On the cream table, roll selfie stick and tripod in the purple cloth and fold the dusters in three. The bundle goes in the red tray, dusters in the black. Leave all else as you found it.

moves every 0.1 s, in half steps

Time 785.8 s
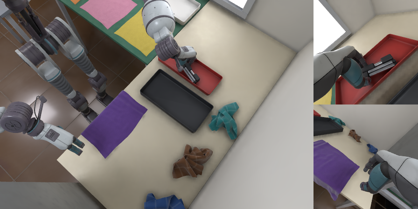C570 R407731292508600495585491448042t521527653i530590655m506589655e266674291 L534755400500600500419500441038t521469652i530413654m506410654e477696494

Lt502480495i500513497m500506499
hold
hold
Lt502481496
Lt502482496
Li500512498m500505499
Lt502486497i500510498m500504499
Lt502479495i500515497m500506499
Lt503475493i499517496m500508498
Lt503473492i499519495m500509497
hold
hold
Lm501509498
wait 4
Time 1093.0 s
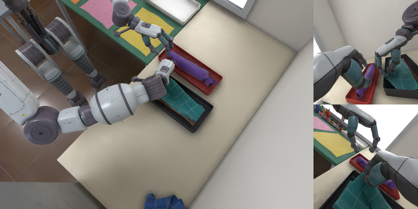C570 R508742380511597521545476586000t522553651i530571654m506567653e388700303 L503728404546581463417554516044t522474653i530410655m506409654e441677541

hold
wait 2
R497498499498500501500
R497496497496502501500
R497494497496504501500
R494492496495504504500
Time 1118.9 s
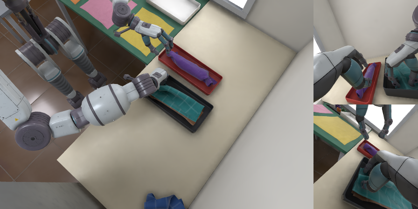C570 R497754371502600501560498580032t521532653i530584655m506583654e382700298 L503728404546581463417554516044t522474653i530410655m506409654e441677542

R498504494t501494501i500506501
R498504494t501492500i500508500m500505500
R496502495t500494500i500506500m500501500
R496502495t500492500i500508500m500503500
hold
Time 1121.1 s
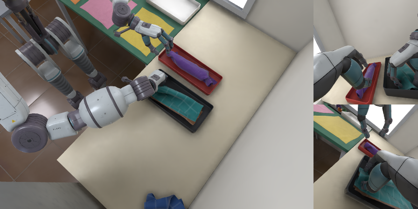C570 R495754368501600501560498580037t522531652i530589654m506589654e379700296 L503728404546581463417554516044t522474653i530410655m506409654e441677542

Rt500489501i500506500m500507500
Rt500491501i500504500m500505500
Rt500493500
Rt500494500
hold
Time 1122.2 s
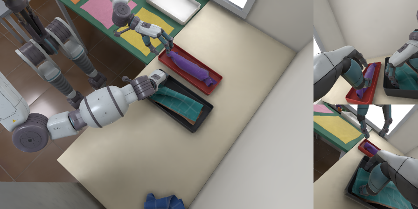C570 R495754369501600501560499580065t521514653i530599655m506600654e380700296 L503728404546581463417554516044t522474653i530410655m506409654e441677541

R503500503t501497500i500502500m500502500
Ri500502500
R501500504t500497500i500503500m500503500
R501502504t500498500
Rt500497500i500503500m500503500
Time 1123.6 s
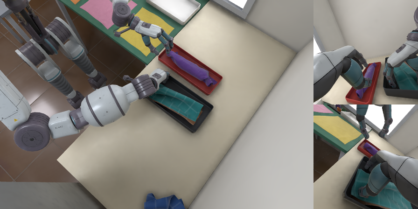C570 R496754370501600501560499580076t521509653i530605655m505605654e381700297 L503728404546581463417554516044t522474653i530410655m506409654e441677541

R500496500
R500490500
R500484500t500502501
R501480502t500501500
R501478502
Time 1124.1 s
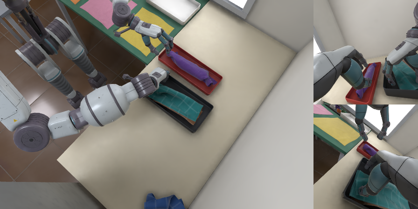C570 R496751370501600501560498580074t521511653i530605655m505605654e381699297 L503728404546581463417554516044t522474653i530410655m506409654e441677541

R500476500i500499500m500499500
R500474494502502499500
R498472488504502499500t500502500m500498500
R496470482505504496500t500503500i500499500m500499500
R492468477507506495500t500508500i500496500m500498500
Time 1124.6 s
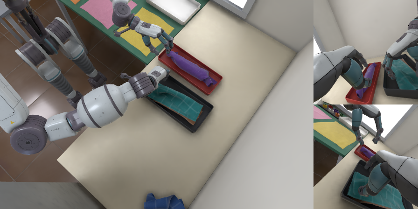C570 R496744368503600503561496579071t522513653i530604655m505604654e380698294 L503728404546581463417554516044t522474653i530410655m506409654e441677542

R491468474507506495500t500502500i500497500m500497500
R491466474507506495500t500503500m500498500
R491466474507506495500t500509500i500494500m500496500e472490476
R489468474507506495500t500502500i500497500m500497500
R491468469506508494500t500501500m500499500
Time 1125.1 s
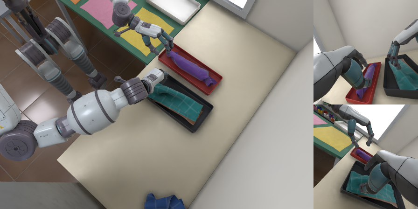C570 R493735361508599509565488575058t522521653i530598655m505599654e373696288 L503728404546581462418554516044t522474653i530410655m506409654e441677542

R490472465505510496500t500504500i500496500m500497500
R489474457503514497500t499500500i500498500
R490474453503514497500t500503500i500497500m500498500
R489478451503516497500t500499500m500499500
R491476450503516497500t500501500i500498500m500496500
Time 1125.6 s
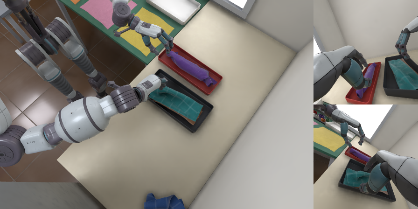C570 R491729351512599511572483567053t521522653i530595655m506597654e364695284 L503728404546581462417554516044t522474653i530410655m506409654e441677542

R489476451501516497500t500504500i500497500m500498500
R491474450501516497500t500501500i500498500
R489476451503516497500t500501500i500498500m500497500
R489478451503516497500t500503500i500497500m500498500
R492482458501512497500t500501500i500499500m500499500
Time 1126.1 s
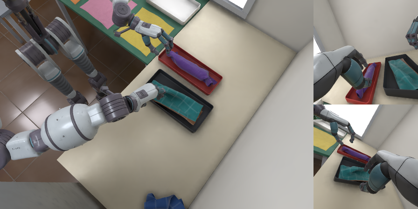C570 R489722338517598511581480555046t522525653i530591655m506592654e354693279 L503728404546581462417554516044t522474653i530410655m506409654e441677542

R496484470501508497500t500501500i500498500m500499500
R498492484i500501500m500498500
R499498496500502500500
Ri500501500
hold
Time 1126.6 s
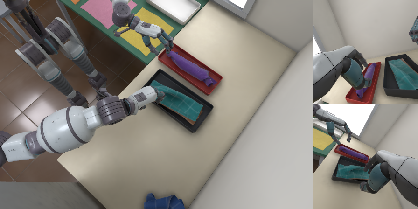C570 R488721335518598511583479552045t522526653i530591655m506590654e352692278 L503728404546581463417554516044t522474653i530410655m506409654e441677541

R500500500
R506502498t500502500i500498500 L498500494501502502500i500501500
R514506497t500505499i500496499m500498499 L497502486506504504500t500496500i500503500m500502500
R528512496499498498500t500503500i500497500m500497500 L498504475511506507500t500500501i500501500m500501500e535502485
R542518494499498496500t500502500m500499500 L496506465515508512500t500497501i500503500m500504500
R550520491499496496500t500506499i500496500m500499500 L495508457517510513500t500497500i500505500m500505500
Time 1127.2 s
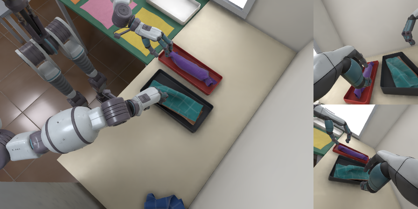C570 R493722334519598511582478553039t522529653i530588655m506588654e356692279 L502729400541585466416549522041t522473653i530412655m506411654e447678538

R550522493501496496500t500501500i500498500m500498500 L492508452520512514500t500495500m500505500
R550520493501498496500t500503500i500495500m500496500 L492508454519512512500t499495500i500505500m500505500
R550520493498498494500i500495500m500496500 L492506454517512513500i500504500m500505500
R550518493498498494500t500503500i500495500m500496500 L492508454518510515500t500496500i500505500m500505500
R550518493498496494500t499503500i500495500m500496500 L492508454518510515500t500495500i500505500m500505500e545524448
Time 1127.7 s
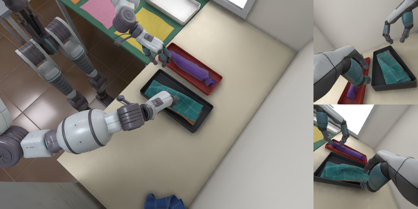C570 R506728332522597511579476556029t522533653i530581655m506584654e366693283 L500732389528593478414535537026t521466653i530420655m506419654e457685527

R548520492t499503500i500495500m500496500 L493508456517512513500t500495500i500505500m500505500e543522447
R547520494501498496500t500503500i500495500m500496500 L494510458517514511500t500495500m500504500
R541522496501498496500t500503500i500496500m500496500 L490514461516514509500t500499500i500501500m500501500
R538520499499498496500t500503500m500496500 L492514467517512505500t500494498i500504499m500502499
R534520501499498496500t500503500i500498500m500496500 L491516469517512505500t500498500i500502500m500501500
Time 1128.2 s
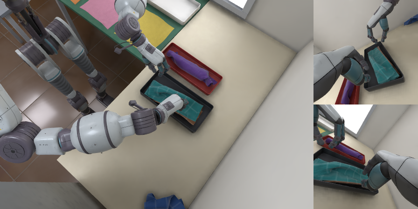C570 R518733331524596511577474558018t521538653i530574655m506577654e375694287 L497735379519598490416521550015t522460653i530425654m506424654e465691514

R534524501499498496500t500504500m500496500 L491518469517514505500t500499500i500501500m500501500
R534524499t500504500i500498500m500496500 L493518468515514505500t500496499i500502499m500501500
R534522501499498496500t500504500 L493520468515514505500t500499500i500501500m500501500
R534522501t500504500i500498500m500497500 L493518468514512504500t500497500i500502500m500504500
R536524500499498496500t500502499i500497499m500499500 L491518469514514504500t500499500i500501500m500501500
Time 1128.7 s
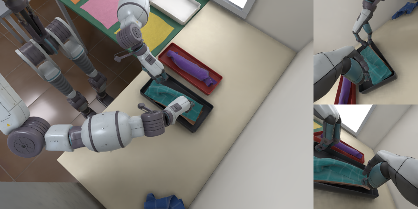C570 R527739331527596511575472559009t522543653i530572655m506572654e382694292 L495740372514599502422510561009t522457653i530428654m506427654e469696503

R536522500t500507498i500494498m500498499 L491518469517514505500t500501500i500500501
R534522501499498498500t500501500i500499500m500498500 L491520469517514505500t500498500i500502500m500502500
R534522501499498498500t500501501i500498501m500496500 L492518467515512505500i500504500m500504500
R534524501499498496500t500500502i500498501 L491518469514512504500t500497501i500506500
R530520500t500502500i500496500m500496500 L493516473514512504500t500497500m500505500
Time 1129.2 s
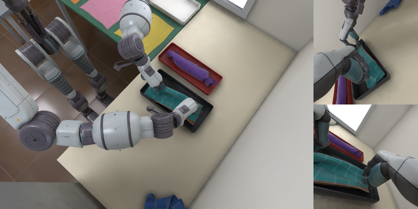C570 R536744331528595511574471561001t522546653i530568655m506568654e391694297 L493745365512598514429499571003t522454653i530432655m506431654e473700491

R523516500499498498500t500504500i500496500m500496500 L493514479511510502500t500496500i500504500m500504500
R515508499t500503499i500498499m501500500 L497508486507506502500t500495500m500504500e511500477
R506504500t501509498i500494498m500499499 Lt500499500m500501500
Rt501515495i500490496m500496498 Lt500495498i500505498m500502499
Rt501515495 L498500501t501488495i499510496m500504498
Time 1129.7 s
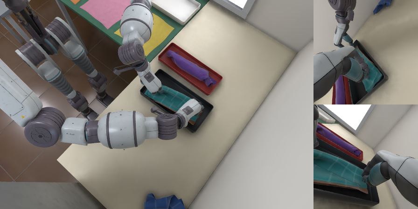C570 R539747331529595511573471562000t521551652i530565654m506564653e394694300 L492747362511597519433493574000t522451653i530435655m506435654e475701486

Rt501506498i499494498m500499500 Lt502481493i499513495m500506497
Rt500500499i499498500m500502501 Lt501489497i499508497m500503499
R502502499 L502504499t501497500i500503499m500499501
R502506499t500501500i500498499 L500508500t501500500i500502499
R500510500 L500512500
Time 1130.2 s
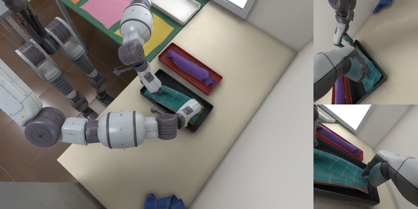C570 R539747331529595511573471562000t521549652i530564655m506565654e394694300 L492747362511598519433493574000t521449653i530435655m506437654e475701486

R500514500 L500514500t500499499i500502499
R500516500t501502499 L500514500
R500516500 L498514501
R499514498 L500516500t501495499i500505499
R500514500 L500516500t502488496i499510497m500503499
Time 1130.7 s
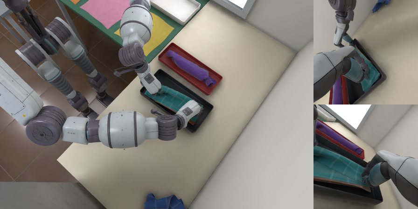C570 R539751331529595511573471562000t521550652i530565655m506565654e395695302 L492751362511598519433493574000t521450652i530435655m506437654e473702486

R500514500 L500516500t502483494i499514495m501505498
R500514500 L498516501t503483494i499514495
R502512499t501509498i499493498m500498500 L498514501t503483494
R502508499t502516495i499489496m500496498 L500508500m500503498
R502506499t503517494i499488495m500496498 L501504502
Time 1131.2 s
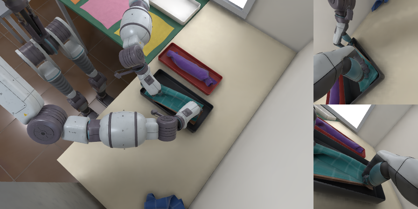C570 R539753331529595511573471562000t520552652i530565655m506564654e395695303 L492754362511598519433494574000t521448652i531437655m506439653e472703486

R501506497t503516494i500487495m500496498
R505504496
R506504494
R508502493
R506502494 L500502500
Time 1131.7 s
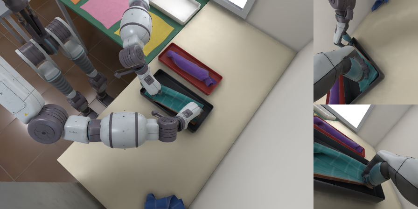C570 R540754330529595512573471562000t521554652i531564655m506562653e396695303 L492754362511598519433494574000t521448652i531437655m506439653e472702487

R506504494
R506504494
R506502492
R507504491
R507504491497500499500
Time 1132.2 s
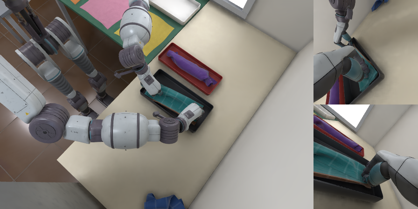C570 R542754329529595512573470562000t521554652i531564655m506562653e398694304 L492754362511598519433494574000t521448652i531437655m506439653e472703487

R506504494e505494496
R506504492
R506504492500500500500
R507504491 L500502500
R507504491
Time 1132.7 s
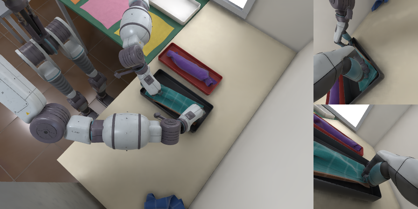C570 R543754328529595511573471562000t521554652i531565655m506562653e399693303 L492754362511598519433494574000t521448652i531437655m506439653e472703487

R507504491
R507504491
hold
R504504494 L500502500
hold
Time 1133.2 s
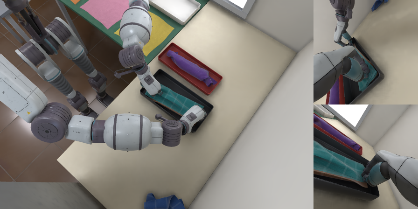C570 R544753326529595511573471562000t521554652i531565655m506562653e400692304 L492754362511598519433494574000t521448652i531437655m506439653e472703487

hold
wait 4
L499502503
L497502503
L495502504
R502504499 L495502504
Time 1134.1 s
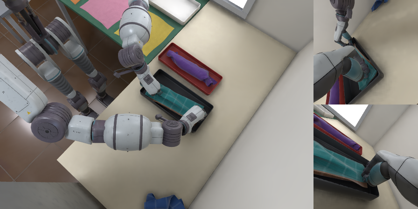C570 R544753326529595511573471562000t521554652i531565655m506562653e400692304 L491754363511598519433494574000t521448652i531437655m506439653e472703487

L495504504
L495504504
L493504505
L493504505
L494504506
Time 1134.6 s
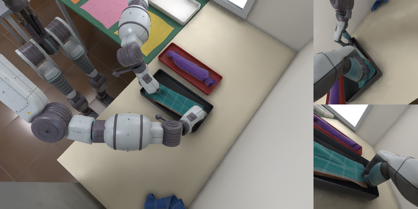C570 R544753326529595511573471562000t521554652i531565655m506562653e400692304 L490754364512598519433494574000t521448652i531437655m506439653e471703488

R501504497 L498504507
L501504508
R499504496 L503504509
L503504509
L505504509
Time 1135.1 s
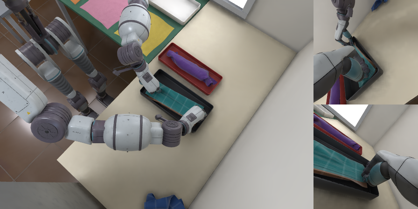C570 R544753326529595511573471562000t521554652i531565655m506562653e400692304 L490754365512598519433494574000t521447652i531436655m506439653e471702490

L505504509
R499504496 L506504511
L504504511
L503504509
L503504508
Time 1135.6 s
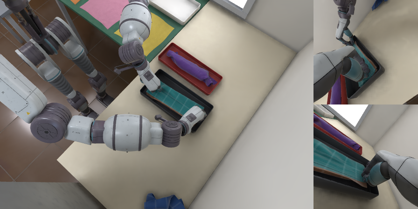C570 R544753325529595511573471562000t521554652i531565655m506562653e400692303 L491754367512598519433494574000t521447652i531436655m506438653e472700492

R501504497 L505504507
hold
hold
hold
R501498497 L500498500m500504498
R501492497 L500492500
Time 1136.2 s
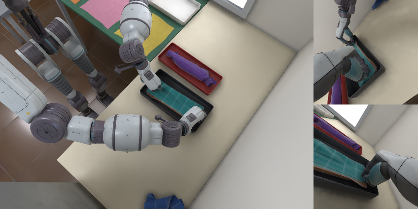C570 R544753325529595511573471562000t521554652i531565655m506562653e400692303 L492754368511598519433494574000t521447652i531436655m506438653e472700493

R501482497 L502482499i498514494e512490498
R500474500 L502474499
R500470500 L504470499
R496476501 L500474500
R492474496502504499500t502510496i498492496m501500499 L502470495496498499500t503489496i500509496m501501499
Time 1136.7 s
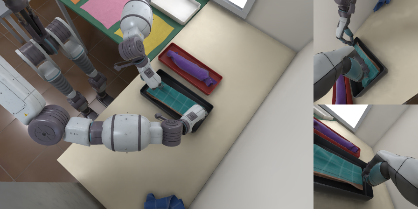C570 R543747325529595511573471562000t521554652i531564655m506562653e399691301 L492748368511598519433494574000t520447652i529437655m506439653e474698492

R485470488503510497500t501501500i499498499m500503501 L502468489491498499500t502497499i500503498m500498500
R474472480507514495500t501492502i500507501m500508502 L503470484484496497500t502506501i500494500m500492501
R464474477509518495500t501495502i499502500m500505502 L502470480479494495500t501504501i500497500m500496501
R461472474508520493500t501493501i499505500m500506501 L501468478477494495500t501506501i500495500m500494501
R461470474508520493500t500498500i499500499m500501500e432516469 L500468477477494495500t501503501i500498500m500498501
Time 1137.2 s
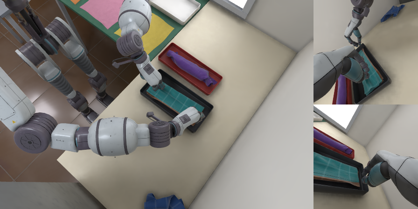C570 R536739319535593511579464549003t521547653i530570655m506570655e387694295 L493739362514599504430507571001t521453653i530431655m506431654e473698494

R463472473508520493500t500496500i500504500m500503500e435514472 L502470476479494495500t500505500i500495500m500495500
R463474473508522493500t500499500i500501500m500501500 L502470476478492493500t500501500i500499500m500498500
R460480470508522493500t500496500i500504500m500504500 L503474478478494493500t500504500i500496500m500496500
R458486466506522494500t500499500i500501500m500501500 L499480479479498495500t500501500i500499500m500499500
R457494462504522492500t500496500i500504500m500504500 L500484477481500494500t500505500i500496500m500496500
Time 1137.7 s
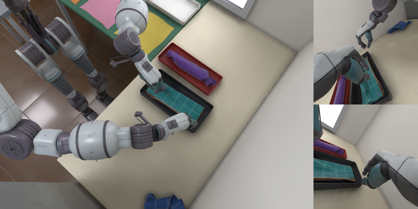C570 R527733312542590510585457531009t521543653i530573655m506573655e370698290 L493733356519597486428523565009t521457653i530427655m506427654e469701495

R456500458504522492500t500499500i500501500m500501500 L498488475483502493500t500501500i500499500m500499500e489506504
R453502457504522492500t500496500i500504500m500504500 L500492475483502493500t500504500i500496500m500496500e491504503
R454502455502522493500t500499500i500501500m500501500 L500492477483504493500t500501500i500499500m500499500e489506504
R453502457501524491500t500496500i500504500m500504500 L500492477483504493500t500504500i500496500m500496500e484510503
R453506457502524493500t500499500i500501500m500501500 L498494477483504493500t500501500i500499500m500499500e483510500
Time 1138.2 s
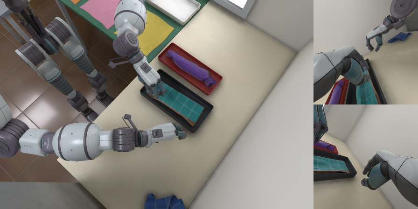C570 R516733301549587504586451515016t521540653i530576655m506577655e354706293 L493730349523594473431535563016t521460653i530424655m506423654e466703496

R456500458501522491500t500496500i500504500m500504500 L500490475483502493500t500504500i500496500m500496500
R455500457501522491500t500499500i500501500m500501500 L498490477485504493500t501501500i500499500m500499500
R454508459502524493500t500496500i500504500m500504500 L498494477485504495500t501504500i500496500m500496500
R453504457502524493500t500499500i500501500m500501500 L500492475483504493500t500501500i500499500m500499500
R456500458502524493500t500496500i500504500m500504500 L500492475483502493500t500504500i500496500m500496500
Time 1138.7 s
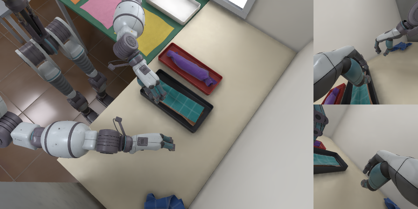C570 R504733289555583494583444495024t521536653i530581655m506581655e340714303 L493727342527587458435549559025t521464653i530419655m506419654e462706496

R456502458502524493500t501499500i500501500m500501500 L498492477483502493500t500501500i500499500m500499500
R457504458500522494500t501496500i500504500m500503500 L498494477485504495500t500505500i500496500m500496500
R459504457499522492500t500493500i500506500m500506500 L500496477488504496500t500501500i500499500m500499500
R463506456498522494500 L500498477491504499500t500504500i500496500m500496500
R464510458496522495500t500496500 L500500477494504500500t500501500i500499500m500499500
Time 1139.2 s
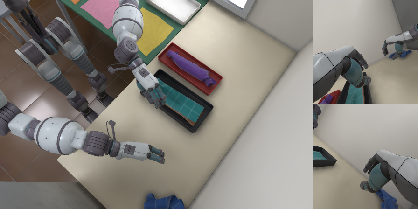C570 R493734277558580484577440479039t521528653i530587655m506588655e332721317 L493726335528581449439556555033t521469653i530415655m506415654e457709494

R464506458496520495500 L501500478494504500500t500504500i500496500m500496500
R464508458496520495500 L499502479494504500500t500501500i500499500m500499500
R463506456496520495500 L499502479494504500500t500504500i500496500m500496500
R466506457496520495500 L501500478494504500500t500501500i500499500m500499500
R466508457496520495500 L501500478494504500500t500503500i500497500m500498500e504502488
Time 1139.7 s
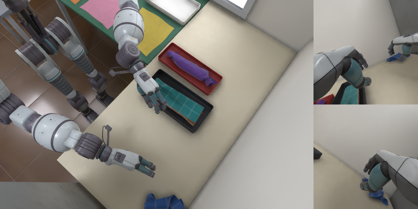C570 R484735265558576472569436468040t521528653i530588655m506588655e329726330 L493726330526578444440559554040t521472653i530412655m506411654e457711490

R466506457496522495500 L501500478496504499500i500499500e504502488
R464508458498522494500 L501502478496504499500i500499500m500498500e502504487
R464508458499520496500 L499502479494504500500m500499500e497508486
R463508456497520497500 L499502479494504500500t501501500i500499500m500499500e498508488
R465504455496520495500 L499500479496504499500
